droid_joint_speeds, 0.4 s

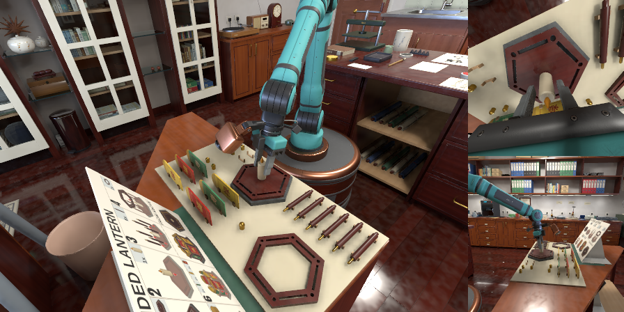R joints -15 8 110 -9 53 39, 716 143 81, 19 -7 -98, 34 94 0, 42. Base. Camera 1198 474 546, -59 -55 -58, -65 76 -5

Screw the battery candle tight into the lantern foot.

[0.06, 0.09, -0.13, 0.21, 0.29, -0.16, 0.61, 0.000, 0.000, 0.000]
